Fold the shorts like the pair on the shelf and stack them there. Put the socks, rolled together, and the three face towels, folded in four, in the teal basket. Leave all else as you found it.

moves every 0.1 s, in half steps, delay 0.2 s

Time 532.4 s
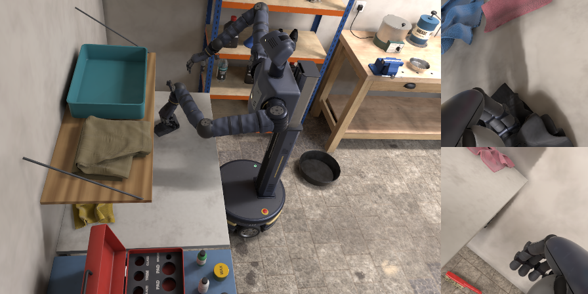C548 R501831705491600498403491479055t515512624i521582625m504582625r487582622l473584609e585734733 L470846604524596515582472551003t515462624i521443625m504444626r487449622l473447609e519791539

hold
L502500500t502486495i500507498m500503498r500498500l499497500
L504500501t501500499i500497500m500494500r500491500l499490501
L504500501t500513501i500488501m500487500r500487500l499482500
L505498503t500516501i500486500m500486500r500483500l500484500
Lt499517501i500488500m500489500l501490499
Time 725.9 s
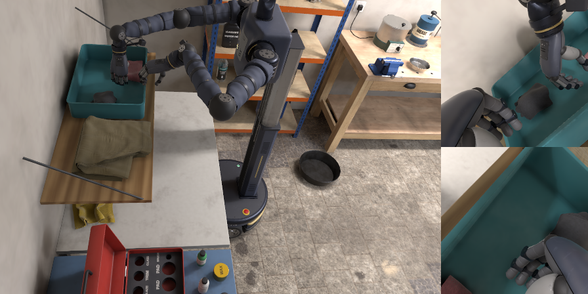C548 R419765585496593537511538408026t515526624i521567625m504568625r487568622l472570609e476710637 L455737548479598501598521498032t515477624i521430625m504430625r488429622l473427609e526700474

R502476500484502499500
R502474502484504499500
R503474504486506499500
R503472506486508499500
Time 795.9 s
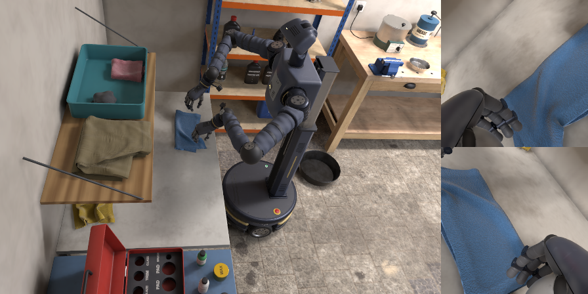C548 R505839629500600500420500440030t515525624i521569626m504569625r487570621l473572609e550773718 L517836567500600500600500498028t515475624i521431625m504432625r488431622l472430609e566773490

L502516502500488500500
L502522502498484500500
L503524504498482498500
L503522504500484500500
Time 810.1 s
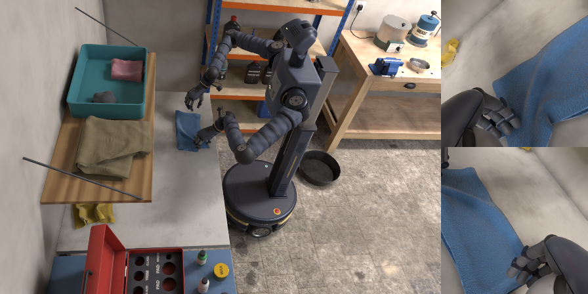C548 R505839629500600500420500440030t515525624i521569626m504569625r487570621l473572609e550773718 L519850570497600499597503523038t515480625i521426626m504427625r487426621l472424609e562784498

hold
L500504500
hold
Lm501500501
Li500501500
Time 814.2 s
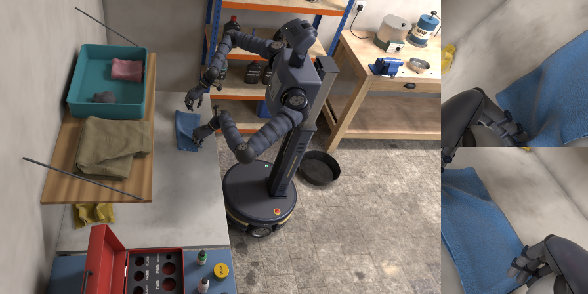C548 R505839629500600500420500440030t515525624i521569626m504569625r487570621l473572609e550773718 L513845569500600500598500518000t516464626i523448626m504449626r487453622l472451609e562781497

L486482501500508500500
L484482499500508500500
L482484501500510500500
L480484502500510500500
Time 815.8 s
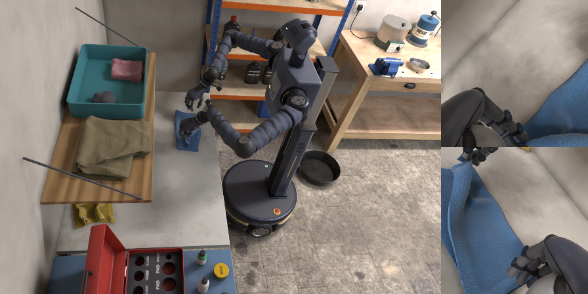C548 R505839629500600500420500440030t515525624i521569626m504569625r487570621l473572609e550773718 L496834570501600500600499490000t517464626i523448626m504449625r487453622l472451609e559771497

L476494504500508502500
L476494504500508502500
L476496502500508500500
L480496502500508500500
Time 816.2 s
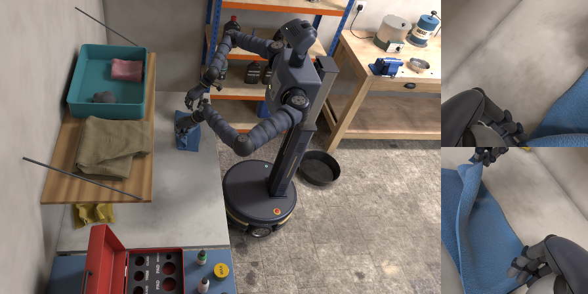C548 R505839629500600500420500440030t515525624i521569626m504569625r487570621l473572609e550773718 L491833571500600500599500484000t517464626i523448626m504449625r487453622l472451609e558770498

L486498502
L492498501500502500500
hold
hold
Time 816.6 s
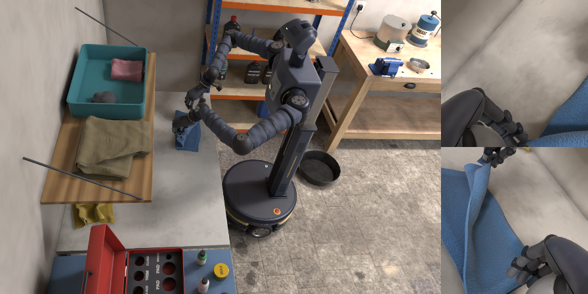C548 R505839629500600500420500440030t515525624i521569626m504569625r487570621l473572609e550773718 L488832571500600500598500481000t517464626i523448626m504449625r487453622l472451609e556770500

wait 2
L500498502
L501492504500502500500
L497484509500504500500e494484503
L496480511500506500500
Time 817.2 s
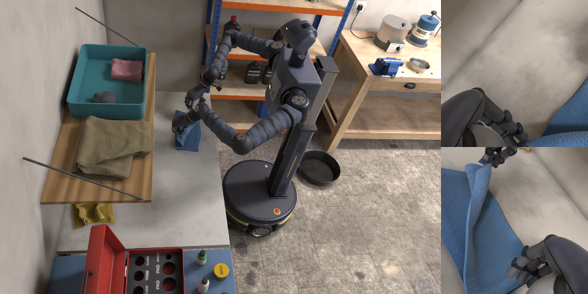C548 R505839629500600500420500440030t515525624i521569626m504569625r487570621l473572609e550773718 L488832571500600500598500480000t517464626i523448626m504449625r487453622l472451609e556770500

L494478513500506500500
L494480511500506500500
L492482510500506500500
L492486510500506500500
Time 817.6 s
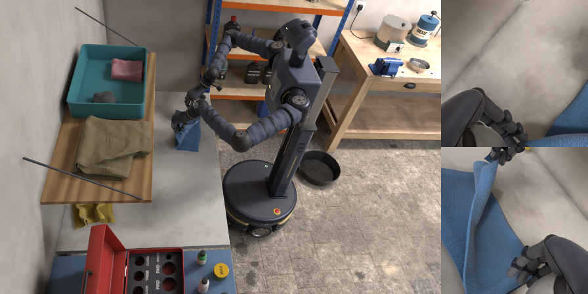C548 R505839629500600500420500440030t515525624i521569626m504569625r487570621l473572609e550773718 L486827574500600500597500476000t517464626i523448626m504449625r487453622l472451609e555767501

L490488510500506500500
L490490510500504500500
L489492508500504500500
L489496508500504500500
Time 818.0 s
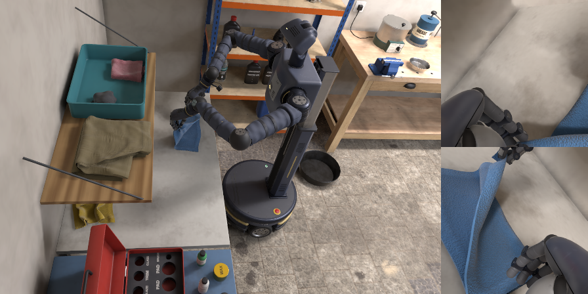C548 R505839629500600500420500440030t515525624i521569626m504569625r487570621l473572609e550773718 L484825576500600500596500472000t517464626i523448626m504449625r487453622l472451609e553765503

L489500506500504500500
L487502506500504500500
L485504507
L485504505500502502500
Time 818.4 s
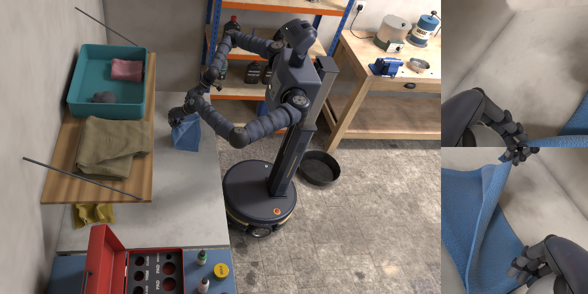C548 R505839629500600500420500440030t515525624i521569626m504569625r487570621l473572609e550773718 L482824577500600500595500469000t517464626i523448626m504449625r487453622l472451609e552765505

L483508505
L482510503500502500500
L487508504
L492504501500502500500
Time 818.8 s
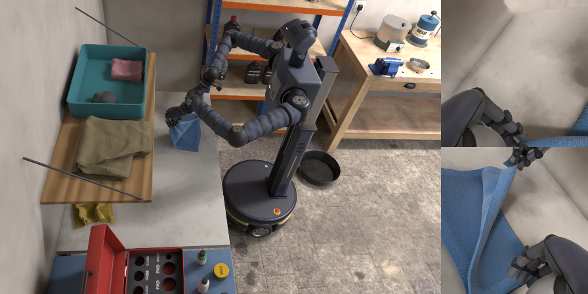C548 R505839629500600500420500440030t515525624i521569626m504569625r487570621l473572609e550773718 L478826578500600500595500468000t517464626i523448626m504449625r487453622l472451609e550766507

L496502501
hold
hold
hold
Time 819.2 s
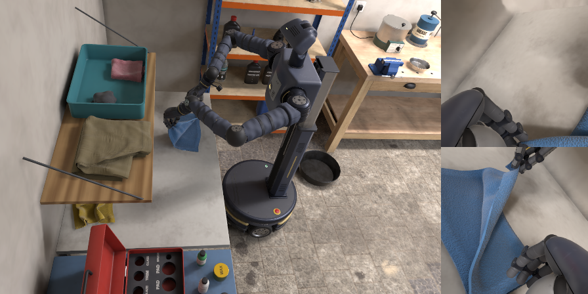C548 R505839629500600500420500440030t515525624i521569626m504569625r487570621l473572609e550773718 L477827579500600500594500467000t517464626i523448626m504449625r487453622l472451609e550767508

hold
L502502498
L503504495
L507508493
L508510490500498498500
L510512488
L510512488500498498500
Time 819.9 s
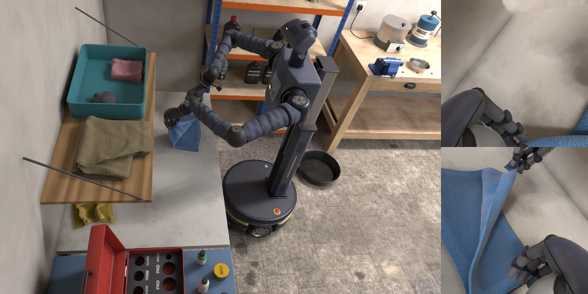C548 R505839629500600500420500440030t515525624i521569626m504569625r487570621l473572609e550773718 L478828577500600500595500467000t517464626i523448626m504449625r487453622l472451609e551768507

L510512488
L510512488500498498500
L510512488
L510510488498498498500
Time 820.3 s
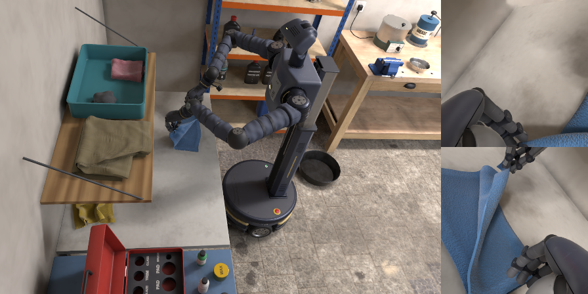C548 R505839629500600500420500440030t515525624i521569626m504569625r487570621l473572609e550773718 L480830575501600500595499468000t517464626i523448626m504449625r487453622l472451609e552769505

L510510490
L512510490499498496500e506496491
L512510490e503492493
L512508488500498498500e506498491
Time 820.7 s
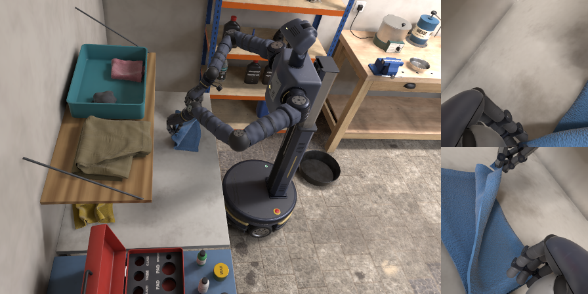C548 R505839629500600500420500440030t515525624i521569626m504569625r487570621l473572609e550773718 L482833572503600499595497470000t517464626i523448626m504449625r487453622l472451609e554769503

L512508488500498498500
L512508488499498496500
L512508490499498496500
L514508489499498496500
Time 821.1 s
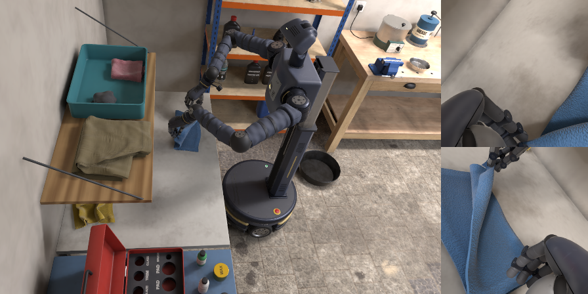C548 R505839629500600500420500440030t515525624i521569626m504569625r487570621l473572609e550773718 L485835570505600499596495471000t517464626i523448626m504449625r487453622l472451609e555769501

L514508489497496496500
L514508489
L515508491500498498500
L515510491499498496500
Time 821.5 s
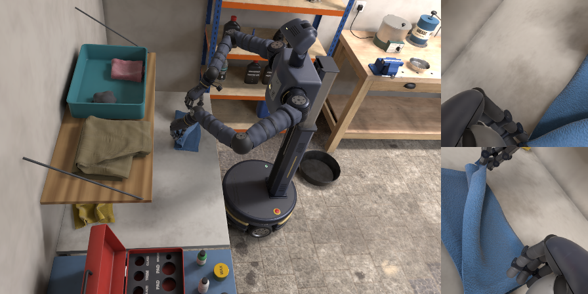C548 R505839629500600500420500440030t515525624i521569626m504569625r487570621l473572609e550773718 L488837568507600498596492474000t517464626i523448626m504449625r487453622l472451609e557769499

L515510491499498496500
L515508493499498496500
L515508493499498494500
L515508493499498494500
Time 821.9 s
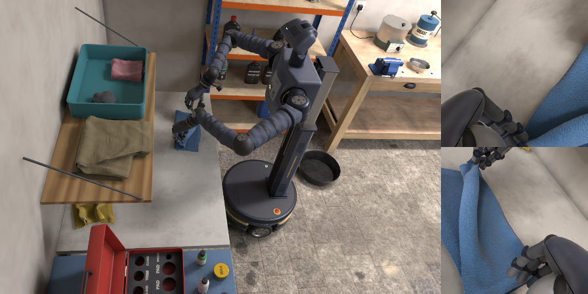C548 R505839629500600500420500440030t515525624i521569626m504569625r487570621l473572609e550773718 L491839566510600498596490475000t517464626i523448626m504449625r487453622l472451609e558770498

L515508493499498494500
L515510495499498494500
L515510495497498494500
L515510495497498494500
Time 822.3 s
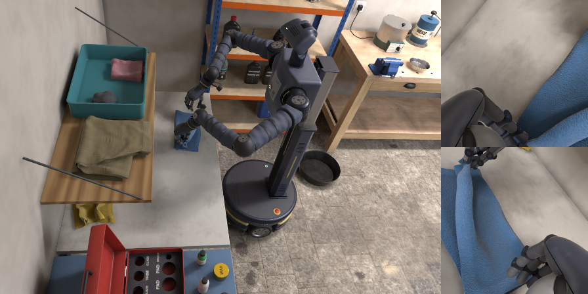C548 R505839629500600500420500440030t515525624i521569626m504569625r487570621l473572609e550773718 L494840565514599497596486477000t517464626i523448626m504449625r487453622l472451609e559771497

L516508497499498494500
L516508497499498492500
L512506498
L508504499
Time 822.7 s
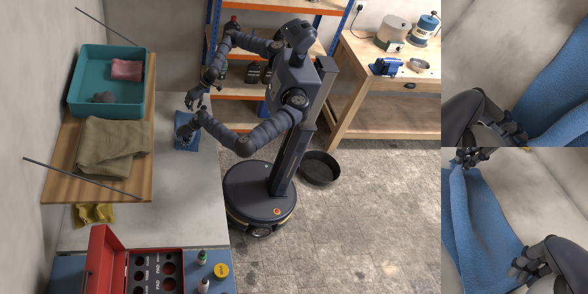C548 R505839629500600500420500440030t515525624i521569626m504569625r487570621l473572609e550773718 L498842564518598496596482478000t517464626i523448626m504449625r487453622l472451609e559771497

L504502499500500498500
hold
hold
L500500500500498498500
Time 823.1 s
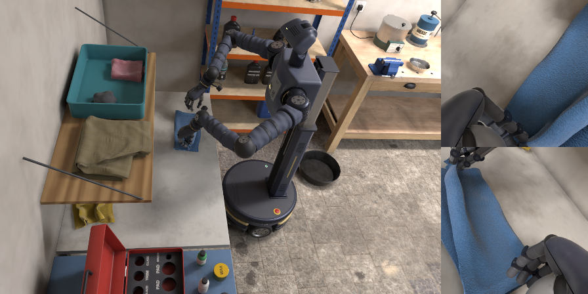C548 R505839629500600500420500440030t515525624i521569626m504569625r487570621l473572609e550773718 L499843563520598495595479479000t517464626i523448626m504449625r487453622l472451609e559771497

L500500500499498494500
L502500500498498486500
L502500502496498480500
L502502502496498480500
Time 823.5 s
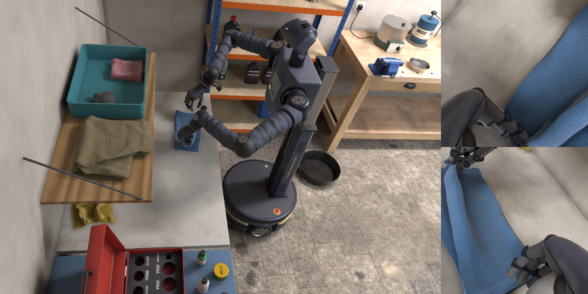C548 R505839629500600500420500440030t515525624i521569626m504569625r487570621l473572609e550773718 L499843563524597495595476480000t517464626i523448626m504449625r487453622l472451609e558771498

L502502500497498482500e483492519
L502502500497498484500m500506497
L502500500498498486500
L504502499498498490500
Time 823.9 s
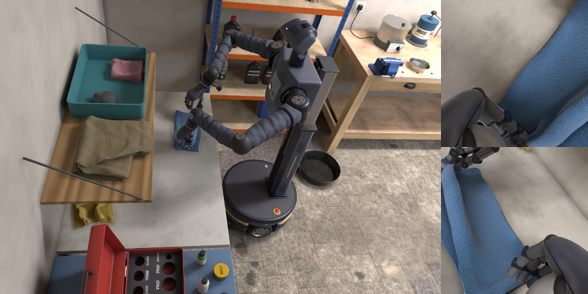C548 R505839629500600500420500440030t515525624i521569626m504569625r487570621l473572609e550773718 L500843563537593493591462482000t517464626i523448626m504450625r487453622l472451609e555770502

L502504500499498492500
L504508499497498494500
L504510499497498496500
L502514500499498496500
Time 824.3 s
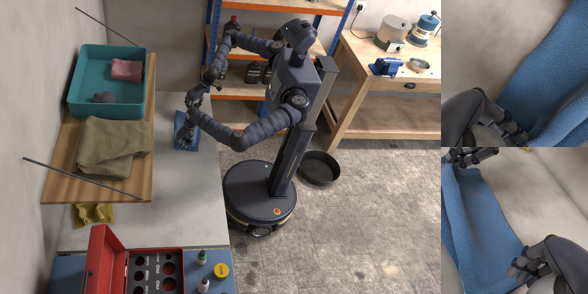C548 R505839629500600500420500440030t515525624i521569626m504569625r487570621l473572609e550773718 L501844563544590493588455484000t517464626i523448626m503450625r487453622l472451609e553770504

L502516502
L502512502500498498500
L500508500
hold
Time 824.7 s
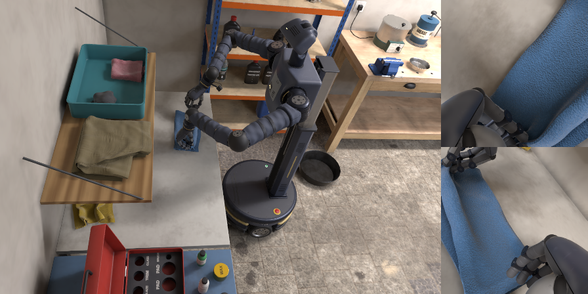C548 R505839629500600500420500440030t515525624i521569626m504569625r487570621l473572609e550773718 L502847563546588493587453485000t517464626i523449626m503450625r487453622l472451609e553771505

L500504500
hold
hold
hold
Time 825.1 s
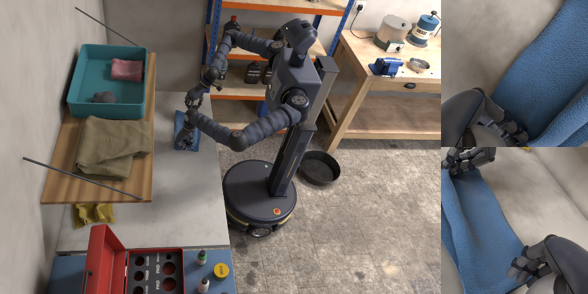C548 R505839629500600500420500440030t515525624i521569626m504569625r487570621l473572609e550773718 L502848563546588493587453486000t517464626i523449626m504450625r487453622l472451609e553772505

L504498499l500499500
L506498499t500482493i498506497m501499499r500495501l499494501
L506498499t499499498i499492500m500488501r500489500l499485501
L506496499t498512498i499484500m500485500r500481501l500479500
L506496499t499515499i499482499m500482500r500479501
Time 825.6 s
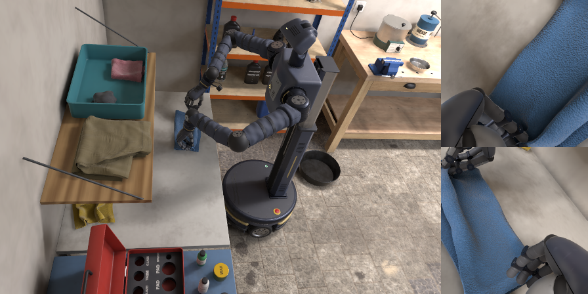C548 R505839629500600500420500440030t515525624i521569626m504569625r487570621l473572609e550773718 L503847563546588493587453486000t516463625i522447626m504449625r487450622l471448609e553772505

L506496499t499515500i499483499m500484500r500487500
L506498499t500506501i499488499m501488500l501495500
L504498499i499491499m501492500
L504498499
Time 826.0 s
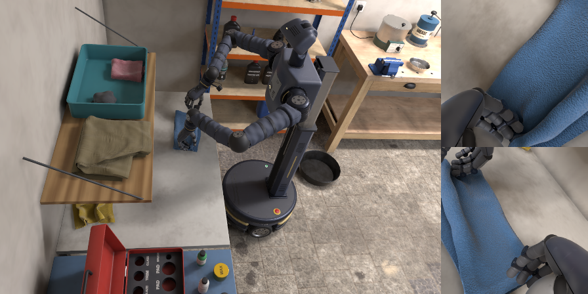C548 R505839629500600500420500440030t515525624i521569626m504569625r487570621l473572609e550773718 L504847563546588493587453486032t515477624i521430625m504429625r487430623l472429609e554771503

L506498499t500499500i499497500m500497501
Li500499501m500499501
Li500500501m500501501
Li500502501m500502501
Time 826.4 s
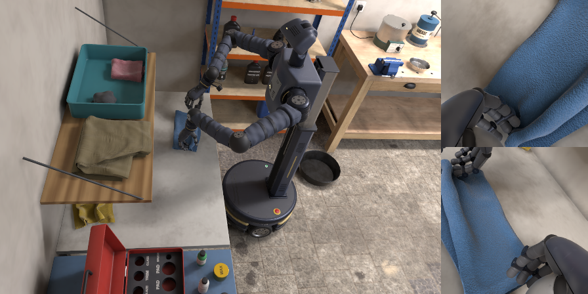C548 R505839629500600500420500440030t515525624i521569626m504569625r487570621l473572609e550773718 L505846563546588493587453486037t515477625i520424624m504424625r487430622l472427609e554771503

Li500502501m500503501
Li501503501m500503501
Lm500503500
Li501502501m500503500
L500498500500500502500i500502500
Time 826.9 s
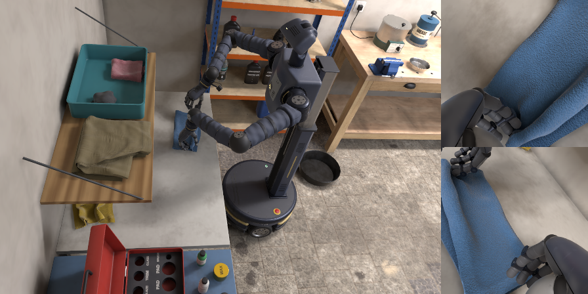C548 R505839629500600500420500440030t515525624i521569626m504569625r487570621l473572609e550773718 L505846563546588493587453486034t515477625i521428626m504428626r487429622l472427609e554771503

L502492500501500506500
L502484500502498514500
L502478500504496520500
L504476499504496522500
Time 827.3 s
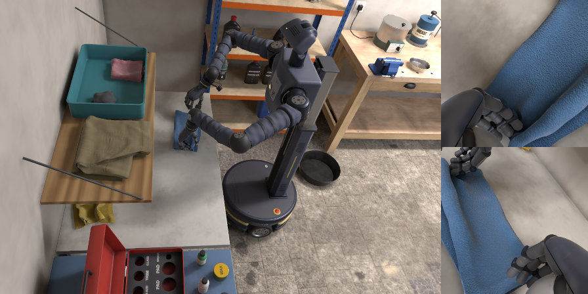C548 R505839629500600500420500440030t515525624i521569626m504569625r487570621l473572609e550773718 L505845563543590493589456486031t515477625i521430626m504430626r487429622l472427609e556770501

L506478499504496522500m500499500e516484477
L506480499504494522500e518488476
L509482496502494522500
L513484494502494522500
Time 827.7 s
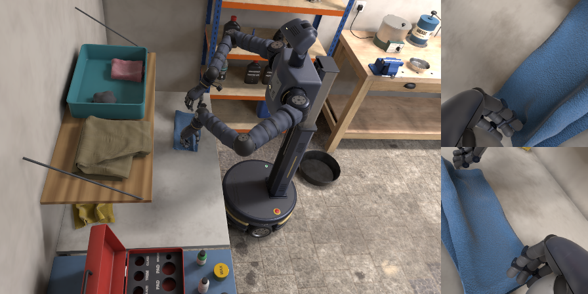C548 R505839629500600500420500440030t515525624i521569626m504569625r487570621l473572609e550773718 L505840563527596497596473489032t515477625i521430626m504430626r487429622l472427609e560768495

L517484493502492522500
L521484492502490524500
L523486492502492524500
L517492493501494518500
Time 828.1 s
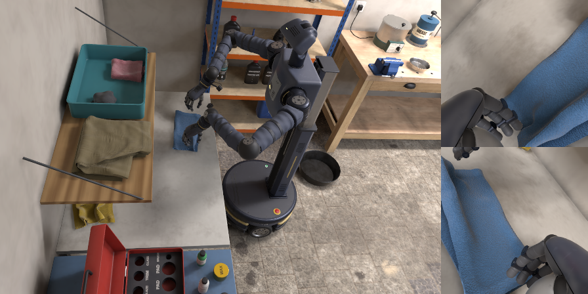C548 R505839629500600500420500440030t515525624i521569626m504569625r487570621l473572609e550773718 L507837562512599499599488493032t515477625i521430626m504429626r487429622l472427609e565769490

L509494494500496510500
L504498499
L502500500
L500500500500500500500
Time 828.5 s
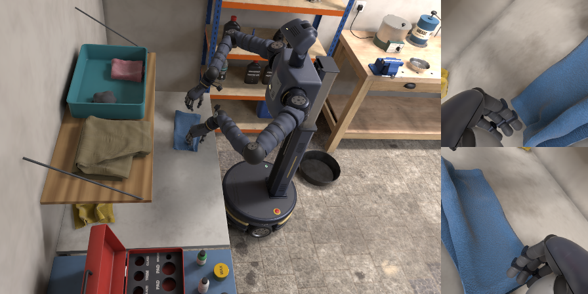C548 R505839629500600500420500440030t515525624i521569626m504569625r487570621l473572609e550773718 L510835560500600500600500497032t515477625i521430626m504429626r487429622l472427609e569770487

hold
Lt500504500i500495500m500496500r500496500l500496500
Lt500507500i500492500m500493500r500493500l500493500
L498502502
L493504507
